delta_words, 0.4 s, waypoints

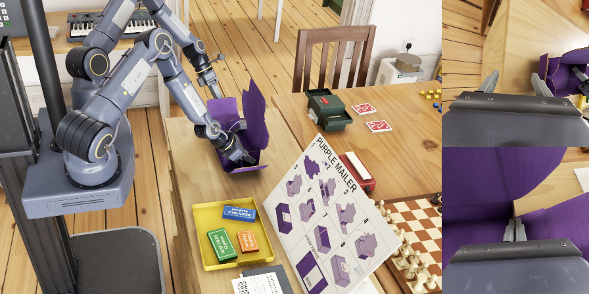R 137 974 1173, 69 70 17, 25 0 -97, 2. L 21 935 1505, 46 83 -31, 21 -45 -87, 72. Base. Camera 1764, 2 62 79, 100 -3 0

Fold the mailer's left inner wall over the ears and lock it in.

R down 10 tipaway 0 close 2 L right 10 up 20 near 50 tipaway 1 close 1 B500500500
